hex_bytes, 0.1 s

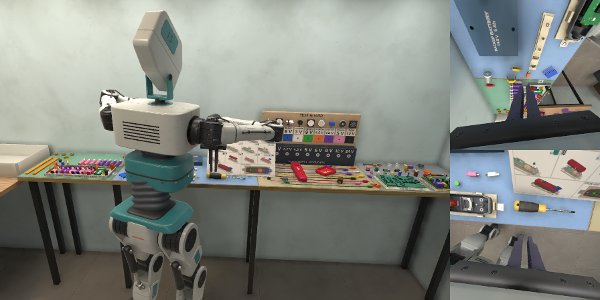R -44 614 1334, 0 100 0, 99 0 -10, 12. L -492 588 1557, -60 79 -14, 23 0 -97, 8. Base. Camera 712, 1 35 94, 100 -2 0

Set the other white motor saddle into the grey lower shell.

800800800800800800E6F8B09227746DE80B693F4C800800800
